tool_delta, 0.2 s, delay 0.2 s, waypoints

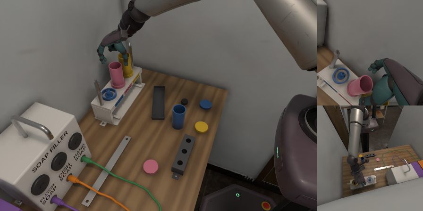R -171 511 712, 0 100 0, -98 0 22, 75, tips 15 1 124, 24 91 126, 6 91 125, -10 42 60, -21 40 55. Base. Camera 735, 0 73 68, 100 0 0

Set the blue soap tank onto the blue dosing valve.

R524412501500501499501t500501500i500501500m500500500r500499505l500499504 B500500500
